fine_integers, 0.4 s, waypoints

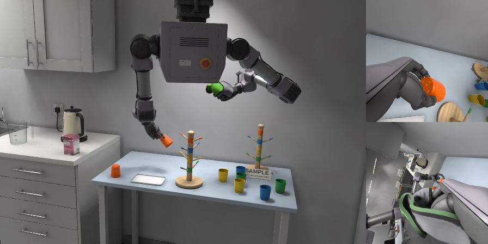R 312 -187 1330, -62 79 -1, 68 52 -52, 3, tips 17 31 125, 21 50 126, 5 47 126, -12 43 55, -28 41 51. L 464 92 1019, -46 -65 -61, -85 14 50, 43, tips 15 -18 124, 23 -75 125, 5 -75 125, -12 -43 56, -28 -40 51. Base. Camera -1498 201 1568, 97 -11 -22, -11 -99 3
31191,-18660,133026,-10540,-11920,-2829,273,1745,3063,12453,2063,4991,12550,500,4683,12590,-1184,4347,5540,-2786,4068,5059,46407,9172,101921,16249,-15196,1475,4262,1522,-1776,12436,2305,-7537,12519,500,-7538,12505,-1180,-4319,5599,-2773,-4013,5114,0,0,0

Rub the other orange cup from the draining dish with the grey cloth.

32362,-18735,133961,-8583,-16314,-5128,0,1578,4201,12142,1964,4204,12254,500,4185,12308,-1173,4351,5531,-2754,4029,5098,49371,7004,104733,15820,-12032,1059,2779,1837,-4673,11723,2212,-6008,12217,500,-6109,12098,-1166,-4280,5598,-2755,-4024,5115,-2,-2,0
